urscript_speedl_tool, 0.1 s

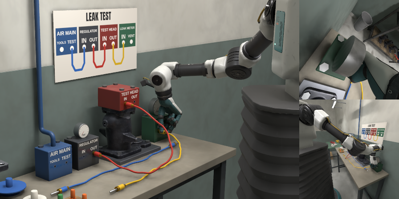R 65 559 1883, -22 93 -30, 69 37 63, 7, tips 15 36 124, 24 59 125, 6 58 126, -10 43 56, -22 41 51. Base. Camera 1411, 0 22 97, 100 -1 0

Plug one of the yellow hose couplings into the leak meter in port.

speedl(in_tool([0.000, 0.000, 0.000, 0.00, 0.00, 0.00]), a=5)
rq_move(255)
set_thumb([0.000, 0.000, 0.000])
set_index([0.000, 0.000, 0.000])
set_middle([0.000, 0.000, 0.000])
set_ring([0.000, 0.000, 0.000])
set_little([0.000, 0.000, 0.000])
set_base([0.000, 0.000, 0.00])
